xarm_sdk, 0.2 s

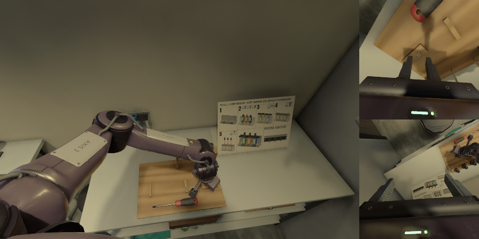R 413 -303 598, 0 0 -100, 0 100 0, 110. L 451 -11 69, 19 -8 -98, 45 89 1, 28. Base. Head 16 47. Camera 132 20 813, 65 19 -73, 28 -96 0
right.set_servo_cartesian([413.4, -303.2, 597.7, 179.9, -0.1, -180.0])
right.set_gripper_position(850)
left.set_servo_cartesian([450.9, -11.0, 69.4, 179.5, 11.8, 153.2])
left.set_gripper_position(216)
base.move(0.0, 0.0, 0.0)
head.move(16.0, 47.0)

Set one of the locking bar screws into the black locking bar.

right.set_servo_cartesian([413.5, -303.3, 597.7, 180.0, -0.2, -180.0])
left.set_servo_cartesian([454.2, -12.3, 55.7, 180.1, 11.7, 153.4])
base.move(-0.1, 0.0, 0.0)
